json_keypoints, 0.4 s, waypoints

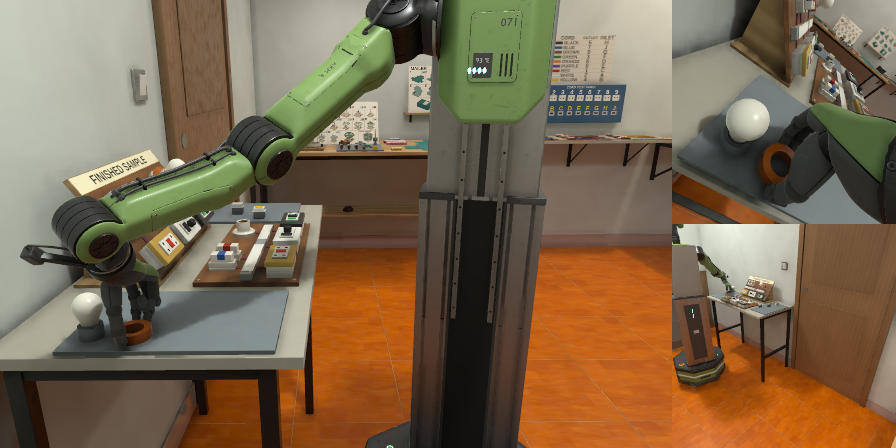R 422 -525 826, 0 0 -100, -97 -25 0, 55, tips 15 12 125, 23 81 125, 6 82 125, -10 40 66. Base. Camera 1000 -18 1200, -92 -27 -28, -27 96 -1
{"arm": {"points": [421.9, -524.7, 946.4, 458.1, -515.8, 826.4, 385.9, -534.1, 826.4], "thumb": [15.2, 11.8, 124.5], "index": [23.5, 81.1, 125.4], "middle": [5.9, 81.6, 125.4], "ring": [-9.9, 40.2, 66.5]}, "base": [0.0, 0.0, 0.000]}

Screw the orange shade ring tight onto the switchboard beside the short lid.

{"arm": {"points": [421.8, -524.8, 946.4, 449.7, -517.9, 826.4, 394.1, -532.1, 826.4], "thumb": [15.1, 18.3, 124.1], "index": [23.6, 77.4, 125.5], "middle": [5.9, 77.7, 125.0], "ring": [-9.9, 40.2, 64.5]}}
